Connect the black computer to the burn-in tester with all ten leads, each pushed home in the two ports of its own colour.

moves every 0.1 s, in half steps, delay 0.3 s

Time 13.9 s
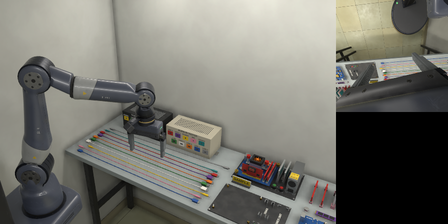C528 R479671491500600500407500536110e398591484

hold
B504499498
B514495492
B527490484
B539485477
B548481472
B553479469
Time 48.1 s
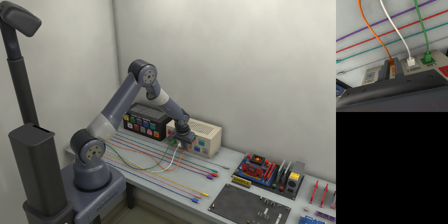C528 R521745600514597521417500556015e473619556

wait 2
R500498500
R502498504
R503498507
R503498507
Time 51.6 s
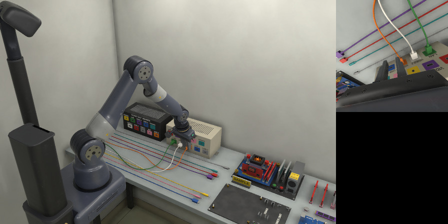C528 R522737589519596518433500574023e469612549

R500498419500536500500
R500500419498536499500
R500500419498536499500
R500500419500538500500
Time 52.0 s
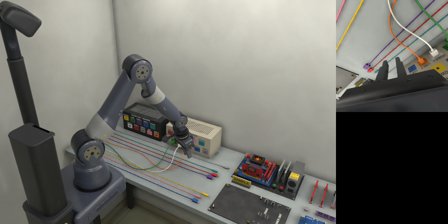C528 R522737574523597512454499589023e469609543

R500500419500538500500
R500498419499536502500
R502498420499536502500
R502500417498538499500
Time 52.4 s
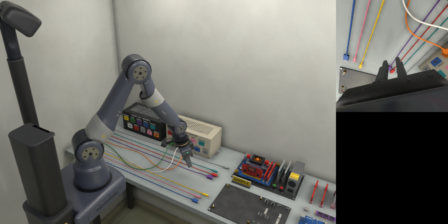C528 R523737553526597505484499599023e469607534

R502500417498538499500
R502500420500536500500
R503506423500538500500
R506510430498538499500
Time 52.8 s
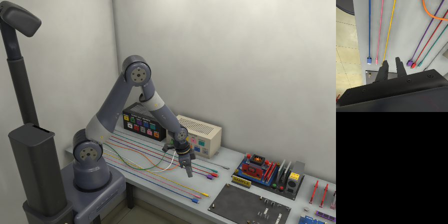C528 R523737536526597497513500599023e470606527

R508516443497536501500
R510520463500536500500
R510518480500530500500
hold
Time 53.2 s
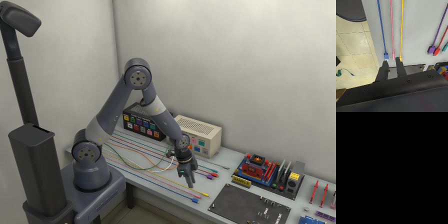C528 R525739520524597490540500592023e473607521

hold
hold
hold
hold
